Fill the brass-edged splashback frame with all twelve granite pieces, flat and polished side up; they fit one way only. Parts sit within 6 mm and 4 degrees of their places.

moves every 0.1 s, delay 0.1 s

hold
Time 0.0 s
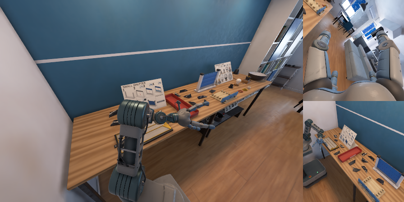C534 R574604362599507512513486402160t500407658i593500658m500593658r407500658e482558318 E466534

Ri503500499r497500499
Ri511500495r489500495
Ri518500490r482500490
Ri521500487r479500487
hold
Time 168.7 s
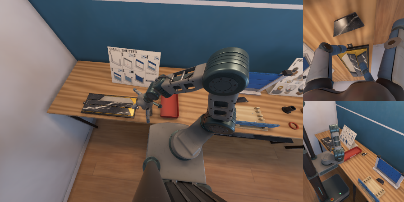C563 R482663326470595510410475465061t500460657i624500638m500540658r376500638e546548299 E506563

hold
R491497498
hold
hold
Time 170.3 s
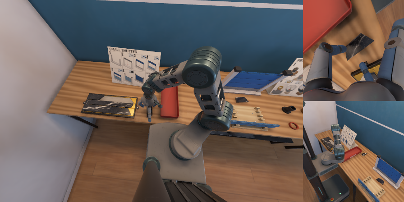C563 R492676331498600501400498495061t500460657i624500638m500540658r376500638e534555309 E506563

R503502498499503497500
hold
hold
hold
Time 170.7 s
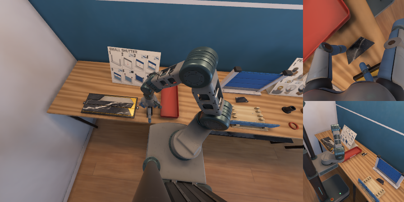C563 R493677331500600500400500498061t500460657i624500638m500540658r376500638e534556309 E506563

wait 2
R500500498
R500500497
R500501494
R500504492
R500509492
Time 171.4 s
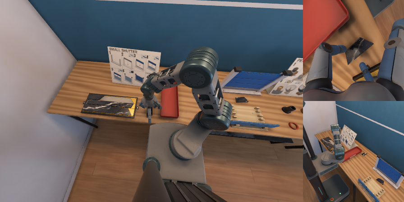C563 R493677329500600500400500498061t500460657i624500638m500540658r376500638e533556308 E506563

R500514495m500498499
R500516497t500503499m500493498r501500500
R500515499t500504500m500497500r500500499e495509501
R500510500t500502500m500497500r501500500
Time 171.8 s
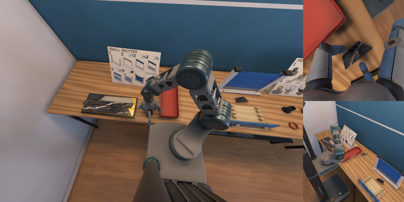C563 R493683327500600500400500498056t500461657i624500638m500536657r377500639e530559309 E506563

R500506500t500501501m500501501r499500499
hold
hold
Rr500500501
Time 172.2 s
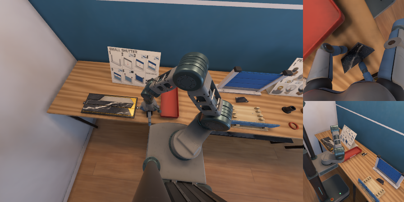C563 R493685327500600500400500498055t500463658i624500638m500536658r376500638e529560309 E506563

Rt500506500m500495500
hold
Rt500506500m500494500
Rt500506500m500494500
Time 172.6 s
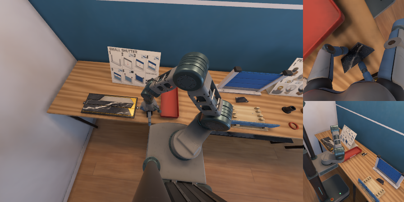C563 R493685327500600500400500498046t500468658i624500638m500533658r376500638e529560309 E506563

Rt500502499m500498499
Rt500504498i499500501m500493497r501500501
Rt500507497i496500504m500488495r504500504
Rt500509497i493500506m500486495r507500506
Ri493500506m500487495r507500506
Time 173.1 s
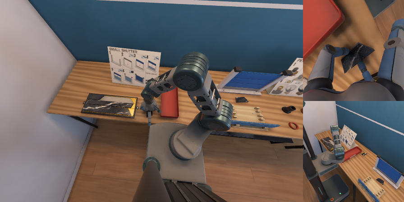C563 R493685327500600500400500498042t500470658i622500640m500531657r379500641e529560309 E506563

Ri493500505m500487495r507500505
Ri493500505r507500505
Ri493500505r507500505
Ri493500505r507500505
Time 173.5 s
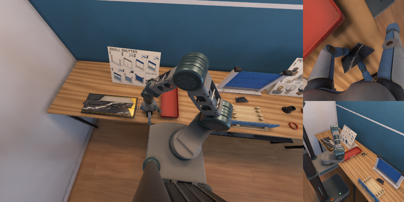C563 R493685327500600500400500498042t500470658i613500647m500531657r387500647e529560309 E506563

R500499501i493500505r507500505
R500497502
R500492503i498500501r501500501
R500484505501500501500i502500498r497500498
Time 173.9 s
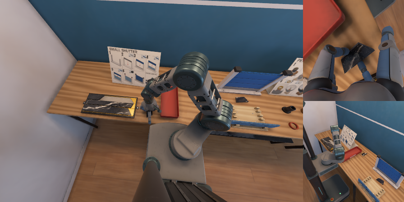C563 R493684328500600500400500498042t500470658i606500652m500531657r395500653e530559309 E506563

R497475507502498503500
R492466509503495507500i498500501
R481461511507490514500i494500503
R468460512511484521500
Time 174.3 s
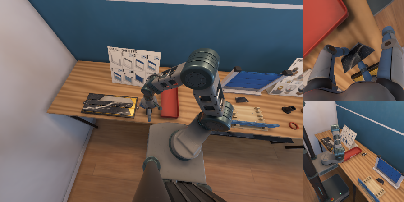C563 R490673331492600503401492492042t500470658i606500652m500531657r392500651e539552306 E506563

R455464512515478523500i495500502
R445472513519474522500i495500502
R439481513520473517500
R437490512518474510500e475512508
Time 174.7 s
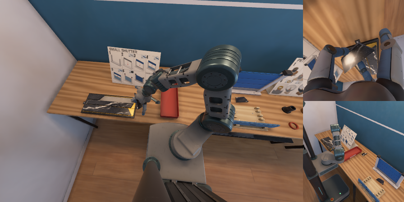C563 R469659337458589517416469456042t500470658i599500655m500531657r391500651e541550303 E506563

R436496513517474503500
R435499514516474497500
R434502516512474491500
R434505518506473485500
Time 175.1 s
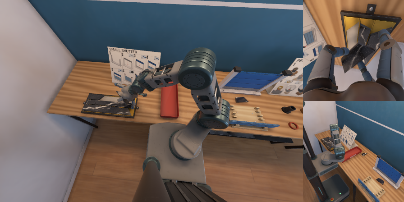C563 R442657343450584519441483421042t500470658i598500655m500531657r391500651e523558311 E506563

R439509518500474481500
R448513516494477479500
R454515514491479480500e430546535
R465514512492483484500e440545528
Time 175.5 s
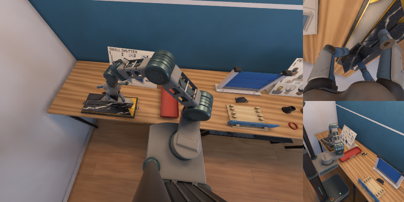C563 R418662349473596500470492405042t500470658i598500655m500531657r391500651e494574326 E506563

R477513509493488488500
R484511506494492491500
R485511506494493492500
R486513506494494493500
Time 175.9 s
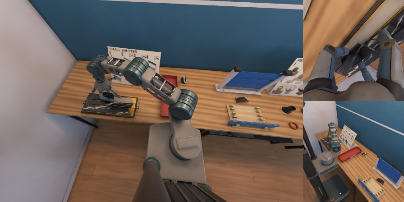C563 R409668352492599486486485402042t500470658i598500655m500531657r391500651e475587334 E506563

R490515504496496495500
R494513502498498497500
R498508502499499499500
hold
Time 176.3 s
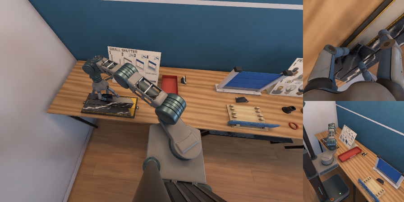C563 R405674353500598481491481402042t500470658i598500655m500531657r391500651e465595334 E506563

R500500501
hold
hold
hold
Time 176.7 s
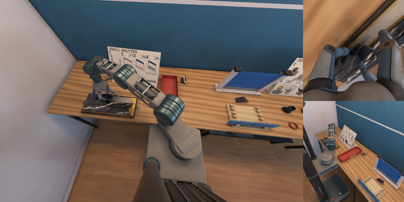C563 R405674354500598480491481402042t500470658i598500655m500531657r391500651e465595334 E506563

R501499500
hold
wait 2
R500500500
R500501500t500507497m500489496
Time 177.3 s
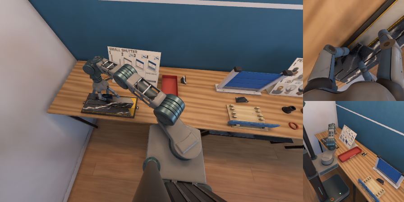C563 R405674354500598481491481402042t500470658i598500655m500531657r391500651e466595334 E506563

R500505500499501500500t500506498m500490497
R500507500t500505498i501500500m500491497r499500499
R500509501500501501500i502500499m500492497r498500498
R501508501i504500498r497500498
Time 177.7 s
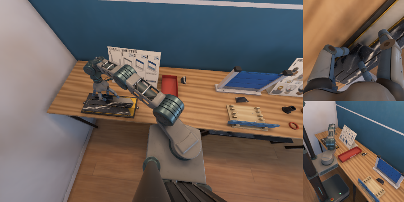C563 R405677354499598480490480403043t500470657i598500655m500531658r391500650e466597335 E506563

R501505501i504500498r497500498
R500502500t500504499i504500498
R499501501i504500498m500493498r498500498
R499500503
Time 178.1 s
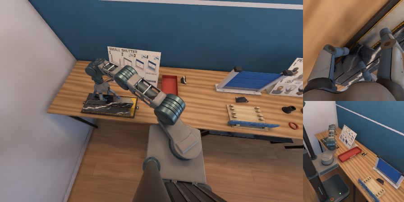C563 R405679354498598480490480403043t500469658i602500653m500531658r388500648e466598335 E506563

R499500503i503500499
Rt500503499i501500499m500494498
R500500502t500501500i499500500m500497499
Rt500498500i498500501m500501500r501500500
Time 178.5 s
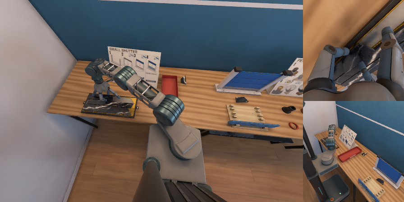C563 R404679355498598480490480403044t500470657i605500652m500533658r387500647e465598335 E506563

Rt500496500m500502500
Rt500494500m500504500
Rt500495500i510500494m500503499r495500496
Ri514500491m500502499r493500495
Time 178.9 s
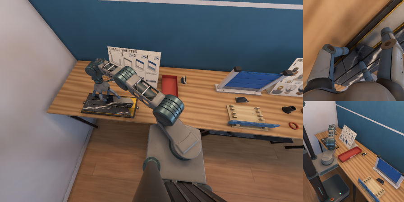C563 R404679355498598480490480403052t500465658i604500652m500536658r388500647e465598335 E506563

Ri514500490m500500499r492500494
Ri511500491r493500494
Ri508500494r495500495
Rr496500497
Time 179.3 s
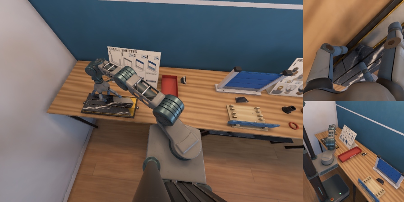C563 R404679355498598480490480403054t500464658i620500641m500537657r379500641e465598335 E506563

hold
Ri501500499
hold
R500498500
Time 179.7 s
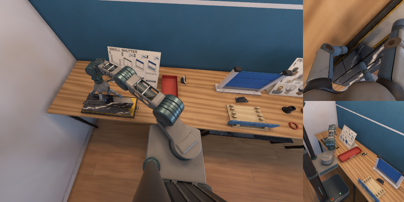C563 R404679355498598480490480403054t500464658i624500638m500537657r376500638e465598335 E506563

R500495500t500498500m500501500
R501487500
R502479499t500497500m500503500
R508471499m500502500
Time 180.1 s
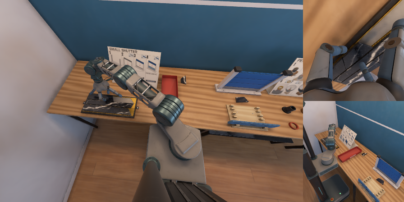C563 R405674355498598480490480403058t500461658i624500638m500538657r376500638e465595335 E506563

R516468499t500499500
R531470500500501499500e528463503
R544477499500503498500e541459500
R555485499501507498500
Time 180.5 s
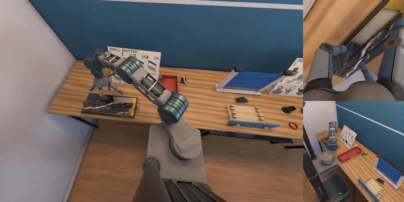C563 R416662355499598481487481403060t500460658i624500638m500539657r376500638e477580335 E506563

R562493499502512497500
R565498498502517496500
R565499498502520495500
R565499498503522495500
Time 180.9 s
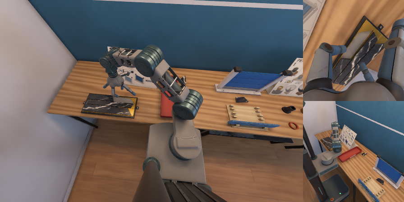C563 R443661354499599485464485408060t500460658i624500638m500539657r376500638e500567332 E506563

R565500498504522494500
R565500498505523494500
R564500498506523495500
R564500498507523495500
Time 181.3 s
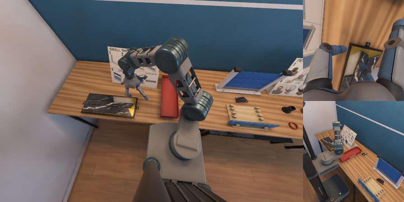C563 R471661354502600492434495425060t500460658i624500638m500539657r376500638e520556325 E506563

R565500498508523495500
R564500498508522496500
R565500498508522497500
R565500498509523498500
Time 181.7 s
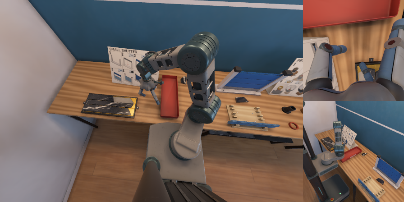C563 R499661353506600503413506451060t500460658i624500638m500539657r376500638e537548316 E506563

R564500498509523498500
R564499498509523498500
R564500499509523499500e537494477
R564500498510522501500e536496475
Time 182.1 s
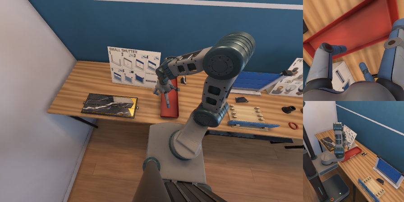C563 R527661353510598514402512485060t500460658i624500638m500539657r376500638e553544306 E506563

R564500498509522501500e534498474
R564500499509523502500e532500474
R564500499509523503500e530501473
R565500498508522503500e527501475
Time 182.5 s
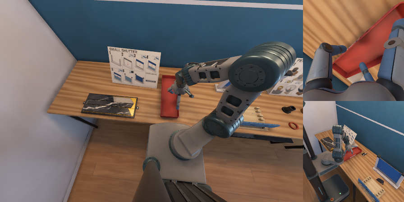C563 R554661352513596524402508520060t500460658i624500638m500539657r376500638e567544295 E506563

R564500498507522504500e525500477
R564500499507522505500e523503481
R565500499507522505500e522503483
R565499499506522506500e523502487
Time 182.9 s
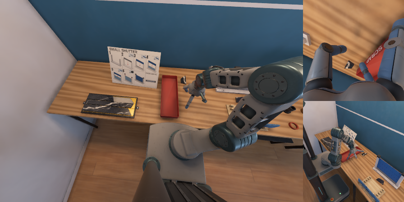C563 R582661352515595529414498551060t500460658i624500638m500539657r376500638e577545287 E506563

R565499499505522506500e523503491
R565500499505522506500e523504495
R565500498505522506500
R564500499504522507500
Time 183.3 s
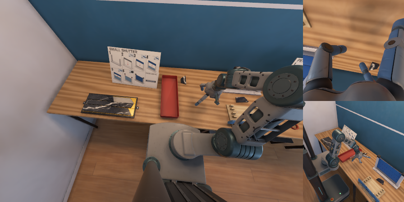C563 R610661351516594531436486575060t500460658i624500638m500539657r376500638e587546284 E506563

R564500499504522507500
R565500499504522507500
R565500498503522507500
R565500499500521508500
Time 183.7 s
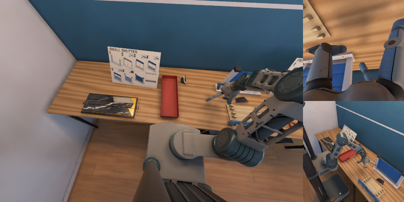C563 R637661351515594530465476591060t500460658i624500638m500539657r376500638e600550286 E506563

R565500500497520508500
R565501500494517508500
R564503500490513508500
R563509501488508507500
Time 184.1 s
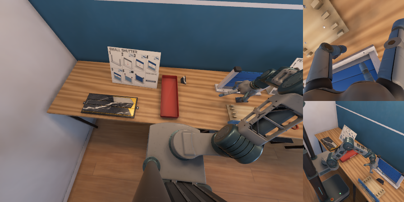C563 R665661350509598518492482598060t500460658i624500638m500539657r376500638e616560294 E506563

R560515502488504506500e541553532
R550521501489501505500
R537523500492500503500
R521522501495500501500
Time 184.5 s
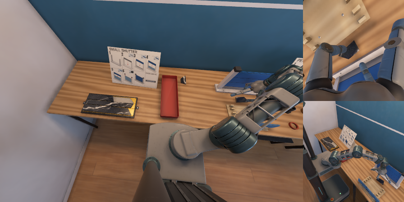C563 R686670349500600502496498600060t500460658i624500638m500539657r376500638e630583306 E506563

R510517501
R505510501
R502505501500500499500
hold
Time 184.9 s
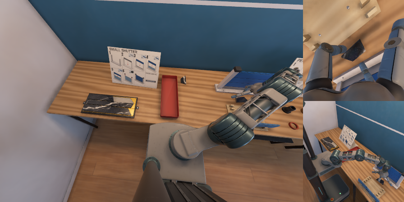C563 R689675349500600500496500600060t500460658i624500638m500539657r376500638e632589309 E506563

hold
hold
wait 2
R500502501
R500505502
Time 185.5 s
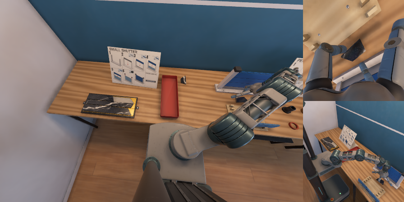C563 R689675349500600500496500600060t500460658i624500638m500539657r376500638e632590309 E506563

R500510503
R501515503t500501500m500499500
R501519502t500504499i499500501m500494499r501500501
R500519501t500503500i500500499m500497500r500500499
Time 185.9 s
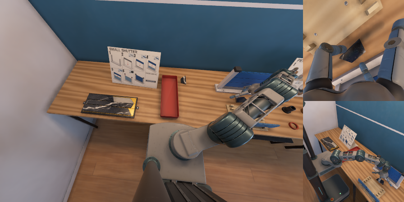C563 R689680350500600500496500600059t500461658i624500638m500539657r376500638e633594311 E506563

R500513501t500503499i499500500m500496499r501500500
R500506500t500499500i501500499m500501500r499500499
R500503500t500500501
Rt500500501m500501501
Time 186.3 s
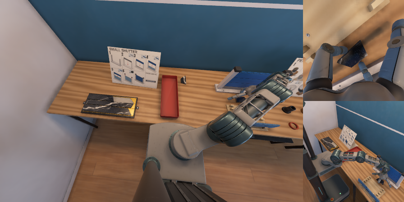C563 R689685351500600500496500600053t500463657i624500638m500536657r376500638e633596311 E506563

hold
R500499500t500506500m500496501
Rm500495500
Rt500506500m500494500
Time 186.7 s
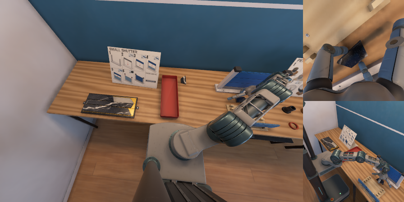C563 R689685351500600500496500600047t500468658i624500638m500534658r376500638e633596311 E506563

Rt500501500m500494500
Rt500502499m500498499
Rt500505498i497500502m500493497r503500503
Rt500509496i493500506m500489495r507500506
Rt500509496m500487495
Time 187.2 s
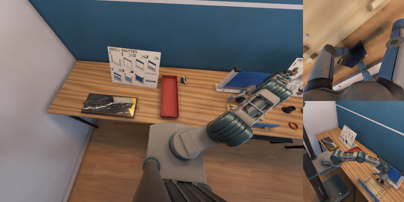C563 R689685351500600500496500600043t500470657i621500640m500531657r378500640e633596311 E506563

Rt500509497i493500505r507500505
Ri493500505r507500505
Ri493500505r507500505
Ri493500505r507500505
